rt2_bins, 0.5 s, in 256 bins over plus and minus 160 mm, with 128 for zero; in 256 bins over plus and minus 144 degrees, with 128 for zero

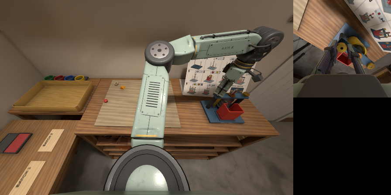R 606 -398 970, 0 0 -100, 61 -79 0, 27. Base. Head 0 49. Camera 234 0 1336, 66 0 -75, 0 -100 0

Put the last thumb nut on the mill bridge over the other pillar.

0 128 128 121 128 128 128 217 128 128 128 128 128
